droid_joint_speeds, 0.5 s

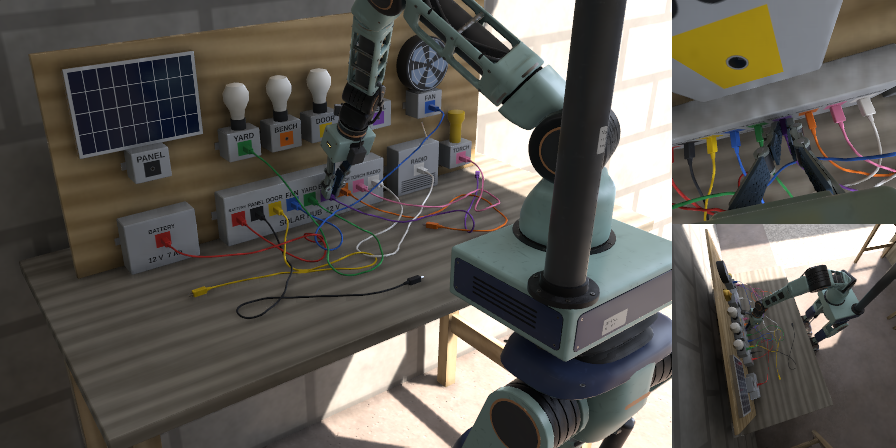R joints -25 50 -33 101 77 21 -61, 662 2 82, 47 0 -88, -2 -100 -1, 11. Torso joints 406. Base. Camera -566 803 684, 75 -50 -43, -56 -83 -3

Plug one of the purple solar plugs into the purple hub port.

[0.03, -0.08, 0.07, 0.12, 0.11, -0.07, -0.16, 0.78, 0.000, 0.001, 0.000, 0.000]
